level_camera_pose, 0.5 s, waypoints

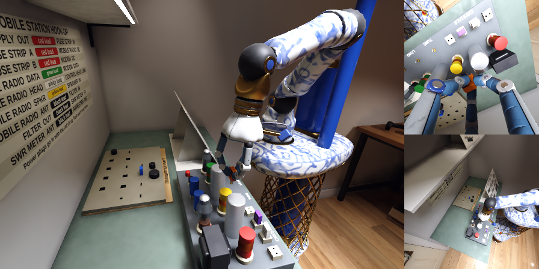R 84 277 413, -11 99 -6, -72 -12 -69, 8, tips 0 -13 146, 10 6 145, -11 6 146. Base. Camera 497, 1 40 92, 100 -3 0
R521569353489599494428488431008t500500500i500500500m500500500 B500500500

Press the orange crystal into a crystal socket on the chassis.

R543571332490599493429488431009t500521488i478487484m523482482
